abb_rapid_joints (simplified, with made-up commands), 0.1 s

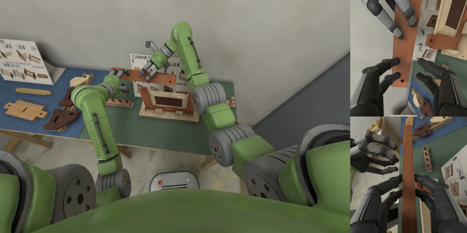R joints -12 41 35 30 96 -129 95, 605 107 320, -20 72 -66, 86 -20 -47, 15, tips 18 -15 146, 18 16 146, -18 16 146, -18 -16 145. L joints 11 -27 56 101 48 -90 13, 577 202 326, 82 -21 -54, -55 2 -84, 36, tips 19 27 146, 18 -26 146, -18 -26 146, -18 26 146. Torso joints 790. Base. Head -5 62. Camera 98 -4 817, 47 -4 -88, -8 -100 0
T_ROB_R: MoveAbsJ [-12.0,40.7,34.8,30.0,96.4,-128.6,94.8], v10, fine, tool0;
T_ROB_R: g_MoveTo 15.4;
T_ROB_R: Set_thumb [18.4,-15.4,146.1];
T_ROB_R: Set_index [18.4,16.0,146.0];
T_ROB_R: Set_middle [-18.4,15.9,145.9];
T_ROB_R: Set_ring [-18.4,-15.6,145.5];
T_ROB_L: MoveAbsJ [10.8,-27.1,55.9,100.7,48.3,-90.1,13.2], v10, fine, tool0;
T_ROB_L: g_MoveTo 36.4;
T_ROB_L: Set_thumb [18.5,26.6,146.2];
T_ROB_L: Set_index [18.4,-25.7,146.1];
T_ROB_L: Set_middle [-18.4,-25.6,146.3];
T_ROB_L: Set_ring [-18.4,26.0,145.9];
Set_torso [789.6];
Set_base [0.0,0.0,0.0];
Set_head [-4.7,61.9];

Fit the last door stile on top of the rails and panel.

T_ROB_R: MoveAbsJ [-10.3,34.7,42.1,32.5,93.5,-126.4,92.4], v300, fine, tool0;
T_ROB_R: g_MoveTo 0.5;
T_ROB_R: Set_thumb [18.4,16.5,127.6];
T_ROB_R: Set_index [18.4,-27.3,117.3];
T_ROB_R: Set_middle [-18.4,-27.1,117.2];
T_ROB_R: Set_ring [-18.4,25.4,118.2];
T_ROB_L: MoveAbsJ [14.0,-25.5,54.7,99.7,54.0,-93.6,19.7], v150, fine, tool0;
T_ROB_L: g_MoveTo 29.3;
T_ROB_L: Set_thumb [18.5,22.6,146.2];
T_ROB_L: Set_index [18.4,-21.7,146.1];
T_ROB_L: Set_middle [-18.4,-21.6,146.3];
T_ROB_L: Set_ring [-18.4,22.0,145.9];
Set_torso [786.4];
Set_base [0.1,0.0,0.0];
